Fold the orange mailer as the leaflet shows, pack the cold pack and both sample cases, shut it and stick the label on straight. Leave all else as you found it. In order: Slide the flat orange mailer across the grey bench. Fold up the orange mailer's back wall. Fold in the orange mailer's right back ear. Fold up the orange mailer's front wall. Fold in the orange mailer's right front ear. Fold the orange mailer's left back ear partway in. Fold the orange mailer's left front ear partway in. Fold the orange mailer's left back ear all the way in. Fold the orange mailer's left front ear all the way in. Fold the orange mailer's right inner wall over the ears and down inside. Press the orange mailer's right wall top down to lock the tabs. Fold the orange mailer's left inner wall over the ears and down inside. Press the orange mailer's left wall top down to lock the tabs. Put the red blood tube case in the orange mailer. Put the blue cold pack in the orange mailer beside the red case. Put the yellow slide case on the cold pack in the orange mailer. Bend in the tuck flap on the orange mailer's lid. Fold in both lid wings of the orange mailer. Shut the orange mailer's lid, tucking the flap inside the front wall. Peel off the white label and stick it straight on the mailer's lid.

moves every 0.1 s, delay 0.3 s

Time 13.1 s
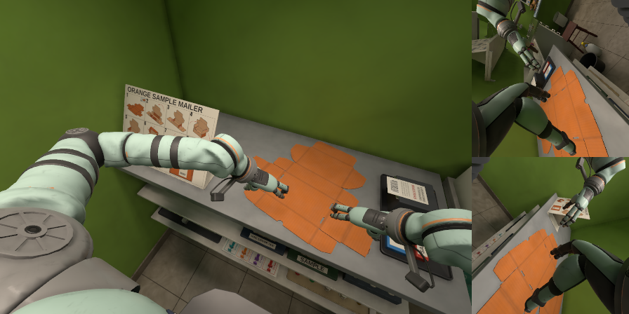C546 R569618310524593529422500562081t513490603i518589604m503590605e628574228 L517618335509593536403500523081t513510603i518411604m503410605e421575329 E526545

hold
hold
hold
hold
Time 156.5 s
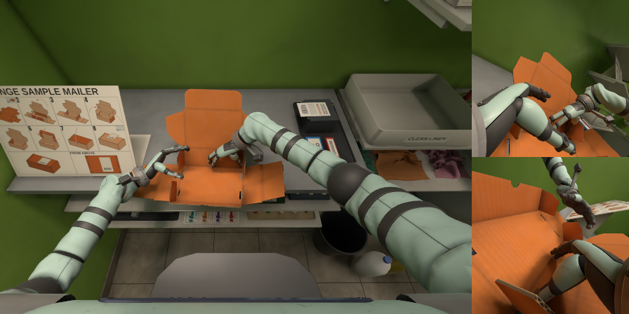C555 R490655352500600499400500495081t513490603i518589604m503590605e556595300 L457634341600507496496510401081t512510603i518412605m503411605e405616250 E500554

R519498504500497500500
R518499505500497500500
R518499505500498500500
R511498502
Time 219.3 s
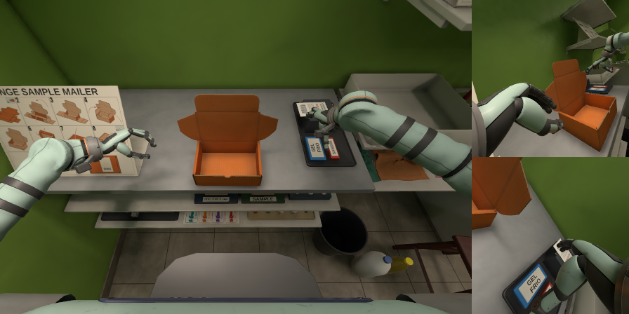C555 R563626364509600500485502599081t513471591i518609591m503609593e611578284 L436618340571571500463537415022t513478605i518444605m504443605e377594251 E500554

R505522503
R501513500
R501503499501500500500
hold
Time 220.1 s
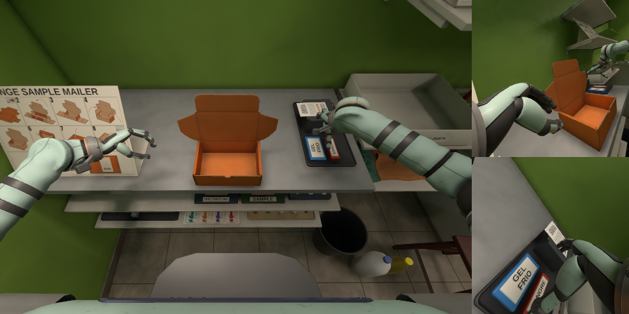C555 R571636371514599500501500600081t513471591i518608591m503608593e606583286 L436618340571571500463538415022t513478605i518444605m504443605e377594251 E500554

R500529499
R501528498
R500526498
R500520499
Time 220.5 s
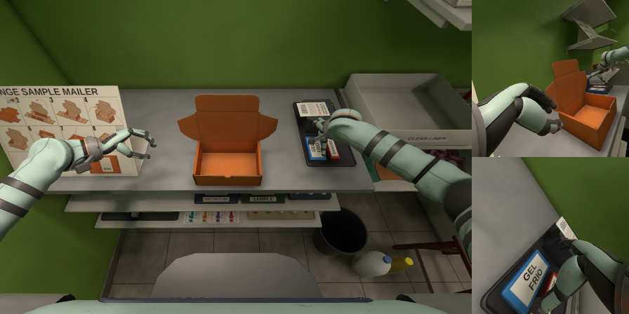C555 R571646372514599500499500600081t513471591i518608591m503608593e603587286 L436618340571571500463537415022t513478605i518444605m504443605e377594251 E500554

R500512499t500502502i500499501m500498502
R500505500t500504504i500496503m500495504
R501499502t500504504
R501497502t500504503i500496503m500496503
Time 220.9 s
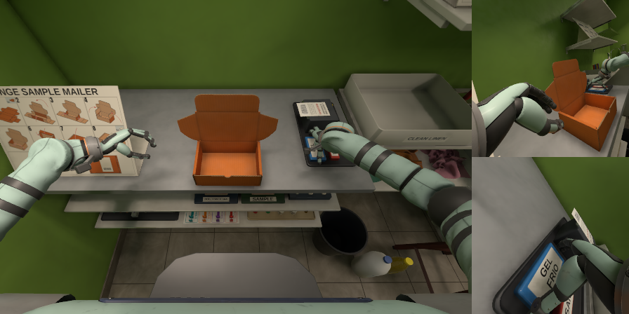C555 R571658371514599500499500600081t513471591i518608591m503608593e599592286 L436618340571571500463538415022t513478605i518444605m504443605e377594251 E500554

R500497502t500500499i500501500m500500499
R500497503t500502501i500499501m500500499
R501497502
R500499501t500504502i500498501m500498501
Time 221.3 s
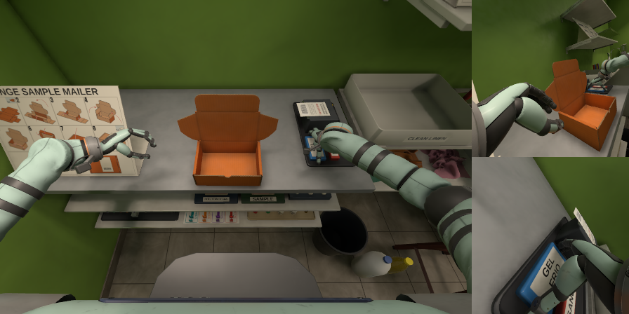C555 R571658372514599500499500600081t513474594i517604595m503603597e599592286 L436618340571571500463538415022t513478605i518444605m504443605e377594251 E500554

R500501500t500503502i500498501m500498502
Rt500503502i500498501m500498502
hold
Rt500504502m500499501
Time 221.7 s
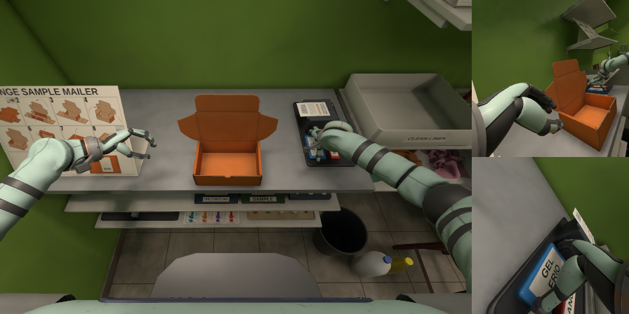C555 R571658373514599500499500600081t513475594i517603595m503603596e598592287 L436618340571571500463538415022t513478605i518444605m504443605e377594251 E500554

Rt500504502i500498501m500498501
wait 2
R501497499
R501492499t500504502i500497502m500498501
R500483499t500505503i500496503m500497502e507492501
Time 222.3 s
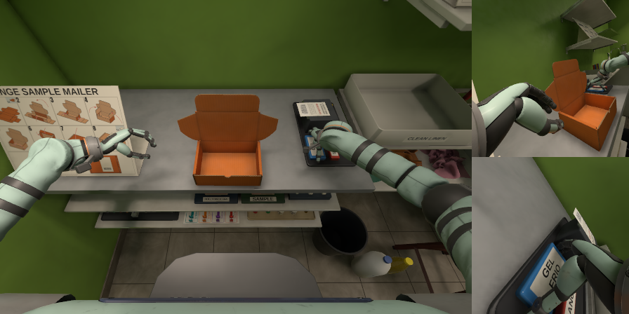C555 R571658374514599500499500600081t512476595i517601596m503600598e598592287 L436618340571571500463538415022t513478605i518444605m504443605e377594251 E500554

R501473499t500505503i500496503m500496502e510488502
R500467499t500506503i500496502e511487501
R500462499t500507503i500495502m500497501e511485502
R501462499t500499500i501498502m500498503
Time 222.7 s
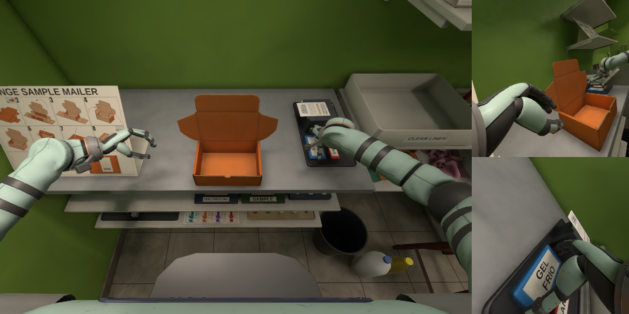C555 R571654373514599500499500600081t513480598i517598598m503598599e599590287 L436618340571571500463537415022t513478605i518444605m504443605e377594251 E500554

R501476499t500499500m500498502
Rt500499501i500499502m500497503
R500498500t500502502i500496503m500497502
R500499499t500503502
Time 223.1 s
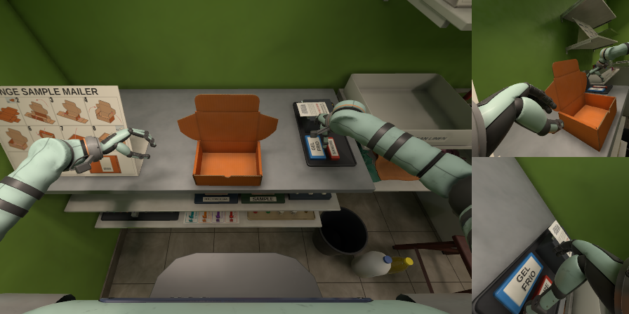C555 R571639373514599500499500600081t513485600i518595601m503595602e604584288 L436618340571571500463538415022t513478605i518444605m504443605e377594251 E500554

R501496499t500510503i500493503m500496501
R501486499t500502500i500499500m500499500
R500478499 L501499500
R500484499t500497499
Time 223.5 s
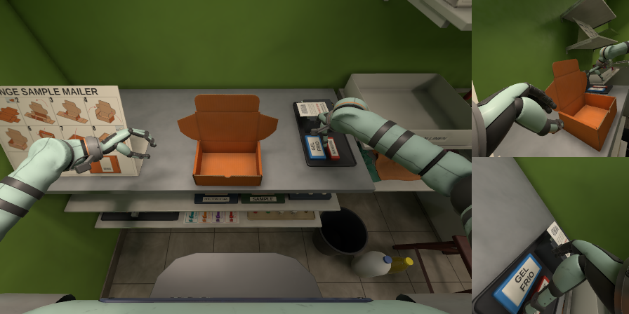C555 R571638373514599500499500600081t512485602i518592603m503593604e605583288 L436618340571571500463537415022t513478605i518444605m504443605e377594251 E500554

hold
hold
hold
R501494498t500498499i500505497m500502499
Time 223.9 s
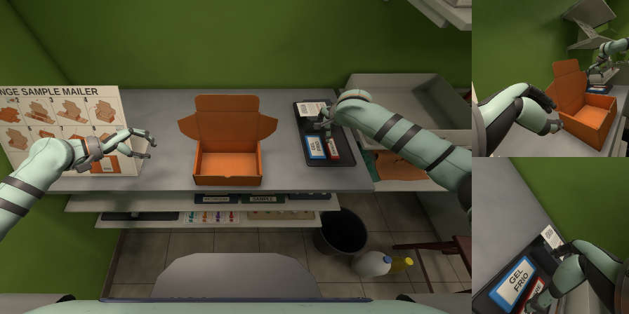C555 R571632373514599500499500600081t512488602i518588605m503591604e606581288 L436618341571571500463537415022t513478605i518444605m504443605e377594251 E500554

R501492498t500492496i500511494m500508496
R501504498t501487493i500516490m500512492
R500517498t500486491i500517489m500514490
R500514499t499491493i500512491m500510492
Rt500495495i500506494
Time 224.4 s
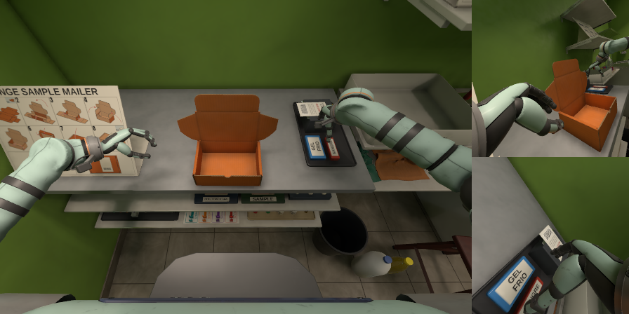C555 R571630373514599500499500600081t513485601i518591604m503594603e607580288 L436618341571571500463537415022t513478605i518444605m504443605e377594251 E500554

Rt500497497
hold
R500500499
R500513499
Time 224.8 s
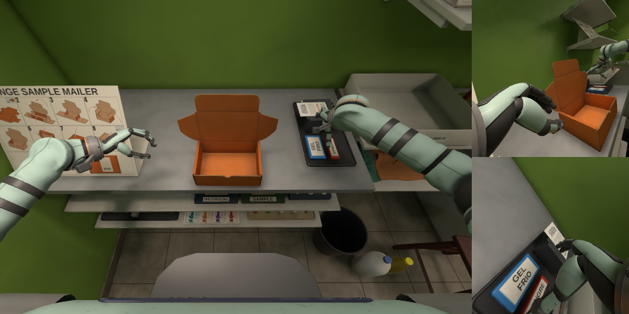C555 R571636373514599500499500600081t512472593i518607593m503608593e606582287 L436618341571571500463537415022t513478605i518444605m504443605e377594251 E500554

R499526499
R500530499
R500530499
R500529499
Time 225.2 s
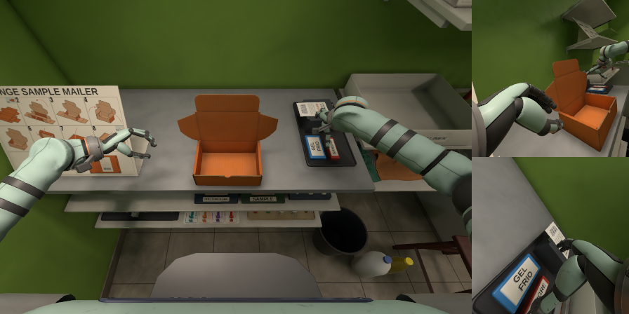C555 R571638373514599500499500600081t513470591i518608591m503608592e605584287 L436618341571571500463538415022t513478605i518444605m504443605e377594251 E500554

R501527499m500501500
R500520499
R500513499t500502502i500499501m500498502
Rt500505504i500497503m500495504
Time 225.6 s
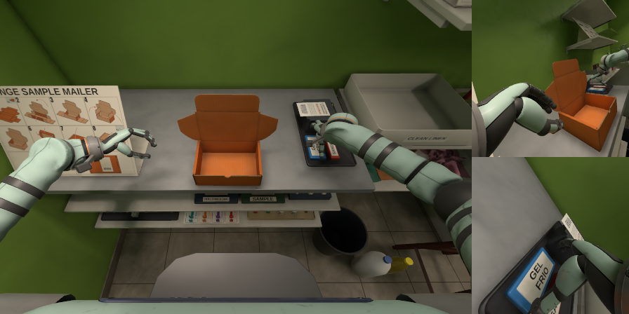C555 R571652373514599500500500600081t513470591i518608591m503608593e600590287 L436618341571571500463538415022t513478605i518444605m504443605e377594251 E500554

R500499499
R500496499t500499499i500496504m500496503
Rt500500499i500499500m500500499
R500497499t500504502i500497501m500498500
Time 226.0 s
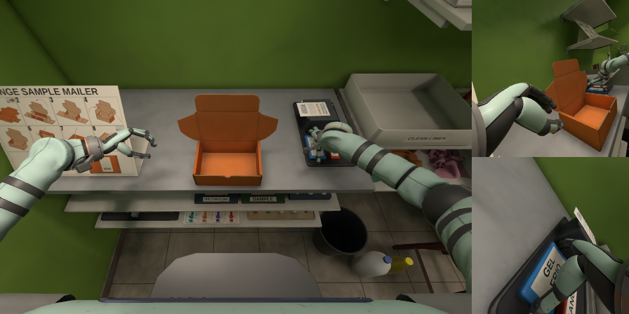C555 R571659373514599500499500600081t513472592i518607592m503606594e598592287 L436618341571571500463537415022t513478605i518444605m504443605e377594251 E500554

R501497499t500507504i500496501
R501499499i500496502m500498501
R500501499t500505503
R500501499t500503502i500498501
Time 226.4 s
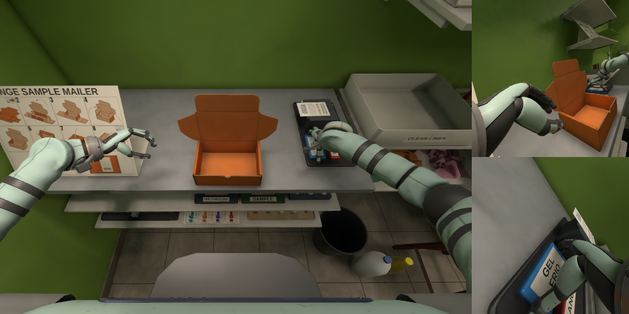C555 R571658373514599500499500600081t513473593i518603595m503603596e598592287 L436618341571571500463537415022t513478605i518444605m504443605e377594251 E500554

Rm500499501
Ri500497502m500498501
Rt500504502i500495503m500497502
Rt500505503i500494504m500496502
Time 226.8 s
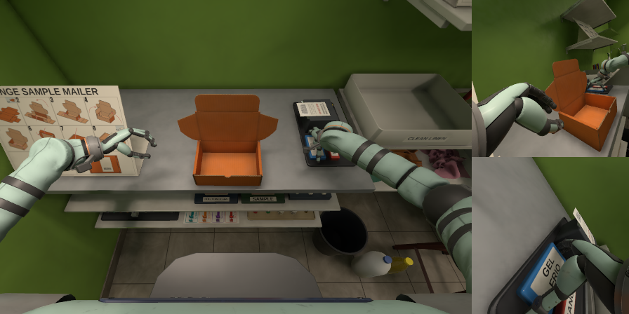C555 R571658373514599500500500600081t513477596i518602595m503602597e598592287 L436618341571571500463538415022t513478605i518444605m504443605e378594251 E500554

Rt500507504i500494504
Rt500508504i500493504m500496502
R501500499t501510504i500492504m500495502
R501495499t501511505i500490504
R501489499t500512505m500494502
R501479499t500513505i500490504
R500470499t500514505i500491504m500495502e511486502
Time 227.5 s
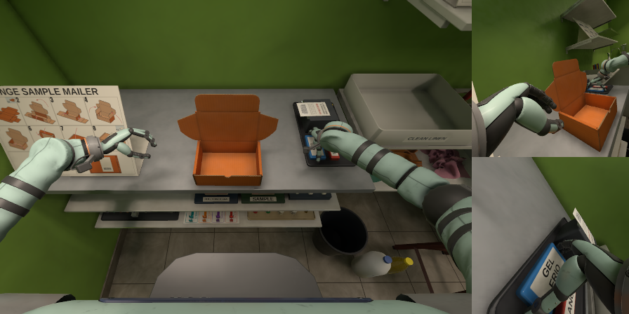C555 R571658373514599500499500600081t513478597i518601597m503600598e598592287 L436618341571571500463538415022t513478605i518444605m504443605e378594251 E500554

R500464498t501512504i500493503m500496502
R500461498t500510503i500495502m500496502
R500462499t500488496i500507498m500503501
R501476499t499491498i500505500m500500502
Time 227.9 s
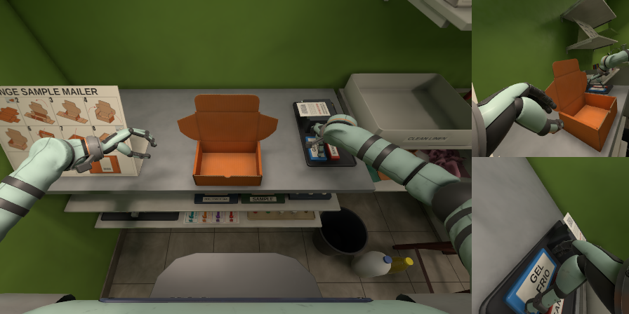C555 R571650373514599500499500600081t513490601i518591601m503595600e601589287 L436618341571571500463537415022t513478605i518444605m504443605e377594251 E500554

R501491500t500492499i500502501m500499502
Rt500500501
hold
R500498499t500501500
